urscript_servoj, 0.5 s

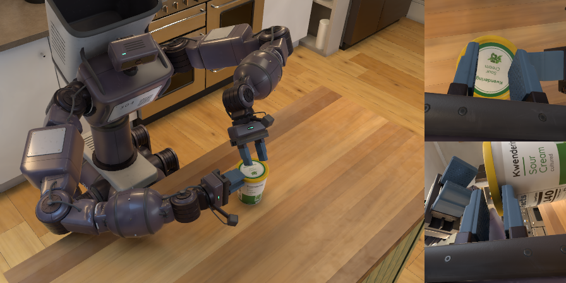R joints 94 58 -49 91 -25 35 16, 784 -25 1056, 10 100 1, 0 1 -100, 19. L joints 139 59 -86 100 -106 66 63, 794 30 1103, 64 -19 -74, -28 -96 0, 36. Torso joints 97. Camera 1380 -683 1959, -55 52 -66, 67 74 2
servoj([1.6374, 1.0093, -0.8589, 1.5885, -0.4425, 0.6108, 0.2778]) # right
rq_move(205) # right
servoj([2.4291, 1.0242, -1.5046, 1.7507, -1.8520, 1.1465, 1.0977]) # left
rq_move(156) # left
set_torso([0.097])

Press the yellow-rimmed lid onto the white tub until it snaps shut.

servoj([1.6196, 1.0366, -0.8417, 1.5959, -0.4310, 0.6340, 0.2743]) # right
rq_move(190) # right
servoj([2.4113, 1.0223, -1.5096, 1.7610, -1.8750, 1.1366, 1.1144]) # left
